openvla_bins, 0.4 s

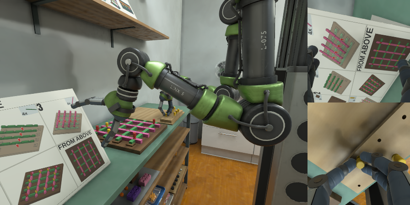R 79 71 1062, 0 98 21, 91 -9 41, 5, tips 0 -12 146, 12 11 147, -12 11 147. L -193 67 502, -81 51 29, 55 83 6, 126, tips 0 75 145, 12 -74 147, -12 -74 147. Base. Camera 336, 0 -98 -21

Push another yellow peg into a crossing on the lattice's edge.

118 100 108 128 128 128 0 128 133 125 128 126 126 128 126 126 128 128 128 128 128 128 255 128 128 128 128 128 128 128 128 128 128 128 128
